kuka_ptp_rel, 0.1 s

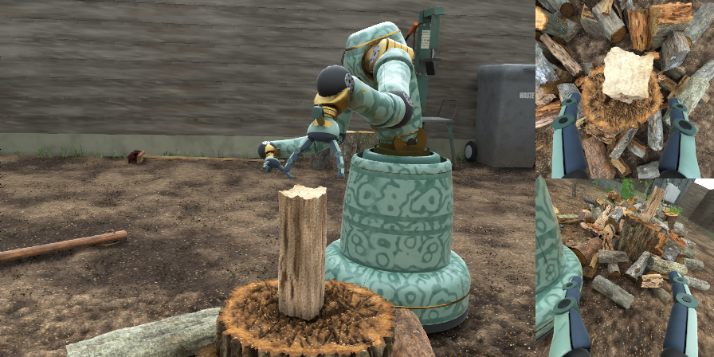R joints 25 24 -9 82 99 -89 -31, 377 -96 424, -12 96 -27, 91 22 37, 83, tips 0 -50 96, 0 49 97. L joints 42 59 24 59 28 -77 108, 406 656 573, 27 46 -85, 85 -52 -1, 83, tips 0 50 96, 0 -49 97. Torso joints 20. Camera 570 1482 727, -10 -97 -20, -100 10 2

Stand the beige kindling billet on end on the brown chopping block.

L: PTP_REL {A1 0.22, A2 0.98, A3 0.66, A4 2.21, A5 0.37, A6 -2.94, A7 0.37}
